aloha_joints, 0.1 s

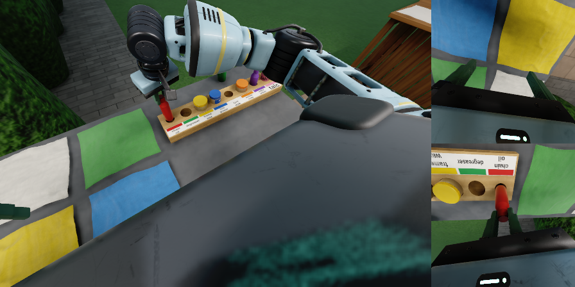R joints 108 24 -76 95 68 -90 54, 574 -69 944, 30 8 -95, -26 97 0, 21. L joints 118 74 -78 129 98 -99 56, 379 331 984, 0 0 -100, 1 100 0, 110. Torso joints 398. Base. Head -31 61. Camera 173 -34 1284, 42 -25 -87, -52 -85 0
[2.064, 1.295, -1.365, 2.258, 1.710, -1.736, 0.969, 1.00, 1.892, 0.414, -1.323, 1.661, 1.188, -1.577, 0.934, 0.19, 0.398, 0.000, 0.000, 0.000, -0.546, 1.061]

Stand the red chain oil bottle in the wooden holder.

[2.064, 1.295, -1.365, 2.258, 1.710, -1.736, 0.969, 1.00, 1.885, 0.415, -1.326, 1.662, 1.181, -1.571, 0.935, 0.13, 0.398, 0.000, 0.000, 0.000, -0.546, 1.061]
